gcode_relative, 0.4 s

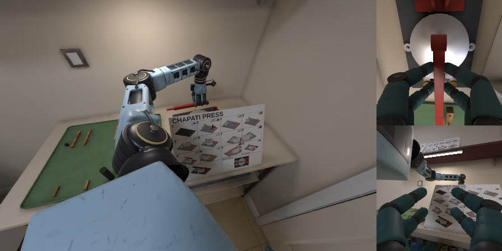R 244 -40 970, -7 86 50, 100 5 5, 36, tips 19 -26 131, 19 26 131, -19 26 131, -19 -27 131. L 415 586 975, -1 0 -100, -19 -98 0, 9, tips 18 12 130, 19 -13 131, -19 -12 130, -19 13 130. Base. Head 63 46. Camera 91 74 1411, 31 62 -72, 89 -45 0

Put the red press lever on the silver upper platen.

T1 G91 G1 X0.0 Y0.0 Z0.0 A0.0 B0.0 C0.0 S36.7
T2 G91 G1 X0.0 Y0.0 Z0.0 A0.0 B0.0 C0.0 S0.0
M100 (base) 48.3 -14.1 0.0
